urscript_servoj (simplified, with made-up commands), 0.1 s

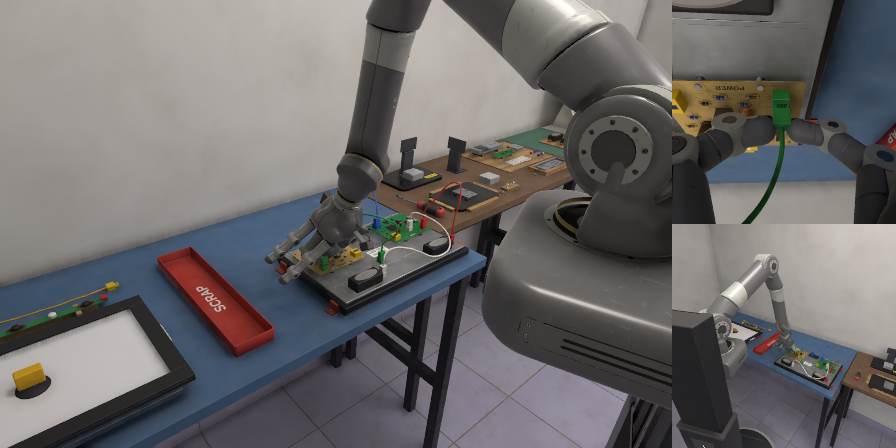R joints 22 54 -2 113 -27 -13 -58, 587 -211 872, 38 -8 -92, 34 94 6, 9, tips 0 -19 158, 30 127 155, 0 13 160, -30 126 155. Torso joints 917. Base. Camera 94 578 1447, 44 -77 -46, -86 -51 3
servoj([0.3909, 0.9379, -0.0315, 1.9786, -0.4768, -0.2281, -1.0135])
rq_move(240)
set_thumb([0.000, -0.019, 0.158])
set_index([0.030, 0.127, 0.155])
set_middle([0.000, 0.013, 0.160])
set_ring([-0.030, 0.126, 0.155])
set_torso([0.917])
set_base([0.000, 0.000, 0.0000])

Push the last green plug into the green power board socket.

servoj([0.3898, 0.9476, -0.0345, 1.9760, -0.4736, -0.2351, -1.0128])
rq_move(255)
set_thumb([0.000, 0.000, 0.145])
set_middle([0.000, -0.018, 0.138])
set_base([0.000, 0.000, 0.0002])
